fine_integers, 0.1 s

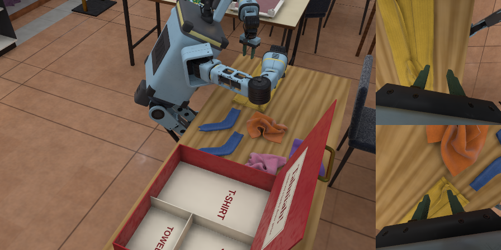R 429 -248 951, -1 1 -100, -93 -37 0, 43. L 389 65 959, 2 0 -100, -69 73 -2, 42. Base. Camera -175 -1699 2056, 9 74 -67, 99 -12 0
42907,-24765,95072,-25925,17656,178,4289,38871,6524,95901,-11514,28999,-128,4237,0,0,0

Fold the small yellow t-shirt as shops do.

42897,-24864,94772,-26455,16858,180,4289,37856,4836,95400,-9312,29705,-217,4237,17,14,-1
